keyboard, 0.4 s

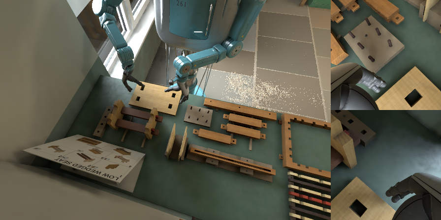R -217 783 539, 51 81 -29, -81 57 15, 96, tips 15 -12 123, 21 106 124, 4 106 125. L 13 783 472, -59 81 4, -76 -57 32, 96, tips 15 12 123, 21 -105 125, 4 -106 126. Base. Camera 860, -4 90 44, 100 5 0

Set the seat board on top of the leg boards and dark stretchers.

R> d1 f19 L> a2 f20 w1
